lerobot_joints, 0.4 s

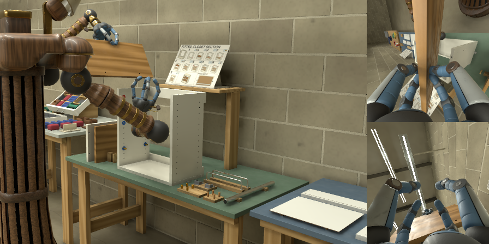R joints 11 57 -96 89 -111 -90 -11, 615 150 565, 22 6 97, 32 94 -13, 59, tips 0 -39 179, 40 0 179, 0 40 178, -40 0 179. L joints 83 94 -47 92 138 -100 3, 531 456 755, 22 -72 -66, -80 25 -54, 19, tips 0 16 174, 21 -9 178, 9 -23 179, -13 4 174. Torso joints 346. Base. Camera -459 -1976 726, 52 84 -16, 85 -52 2
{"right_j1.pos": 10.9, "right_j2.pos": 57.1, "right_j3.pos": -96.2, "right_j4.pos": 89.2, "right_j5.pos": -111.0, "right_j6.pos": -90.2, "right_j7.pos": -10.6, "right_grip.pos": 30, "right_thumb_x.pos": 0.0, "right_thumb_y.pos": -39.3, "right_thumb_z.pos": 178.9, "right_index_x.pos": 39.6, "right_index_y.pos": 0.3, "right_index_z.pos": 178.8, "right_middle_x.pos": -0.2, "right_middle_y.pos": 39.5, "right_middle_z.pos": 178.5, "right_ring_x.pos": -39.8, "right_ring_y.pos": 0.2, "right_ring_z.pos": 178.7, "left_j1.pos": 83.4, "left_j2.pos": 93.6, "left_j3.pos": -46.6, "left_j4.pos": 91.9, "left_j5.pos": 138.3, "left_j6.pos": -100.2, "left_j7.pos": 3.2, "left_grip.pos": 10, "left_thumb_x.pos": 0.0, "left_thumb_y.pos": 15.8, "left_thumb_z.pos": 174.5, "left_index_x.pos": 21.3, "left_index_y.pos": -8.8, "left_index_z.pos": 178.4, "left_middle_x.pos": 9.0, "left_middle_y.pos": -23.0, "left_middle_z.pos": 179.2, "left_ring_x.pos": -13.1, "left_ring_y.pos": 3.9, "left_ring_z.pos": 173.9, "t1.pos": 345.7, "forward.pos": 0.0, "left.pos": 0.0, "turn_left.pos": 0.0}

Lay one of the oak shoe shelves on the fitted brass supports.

{"right_j1.pos": 7.5, "right_j2.pos": 64.2, "right_j3.pos": -102.3, "right_j4.pos": 80.5, "right_j5.pos": -120.0, "right_j6.pos": -83.6, "right_j7.pos": -16.1, "right_grip.pos": 31, "right_thumb_x.pos": 0.0, "right_thumb_y.pos": -40.0, "right_thumb_z.pos": 178.2, "right_index_x.pos": 39.6, "right_index_y.pos": 0.3, "right_index_z.pos": 178.8, "right_middle_x.pos": -0.2, "right_middle_y.pos": 39.6, "right_middle_z.pos": 178.4, "right_ring_x.pos": -39.8, "right_ring_y.pos": 0.2, "right_ring_z.pos": 178.7, "left_j1.pos": 82.4, "left_j2.pos": 92.7, "left_j3.pos": -47.0, "left_j4.pos": 92.5, "left_j5.pos": 139.5, "left_j6.pos": -98.9, "left_j7.pos": 3.9, "left_grip.pos": 2, "left_thumb_x.pos": 0.0, "left_thumb_y.pos": -1.7, "left_thumb_z.pos": 162.7, "left_index_x.pos": -9.8, "left_index_y.pos": 7.7, "left_index_z.pos": 156.8, "left_middle_x.pos": -0.3, "left_middle_y.pos": -7.6, "left_middle_z.pos": 170.5, "left_ring_x.pos": 8.0, "left_ring_y.pos": -6.0, "left_ring_z.pos": 159.2, "t1.pos": 345.8, "forward.pos": 0.0, "left.pos": 0.0, "turn_left.pos": 0.0}
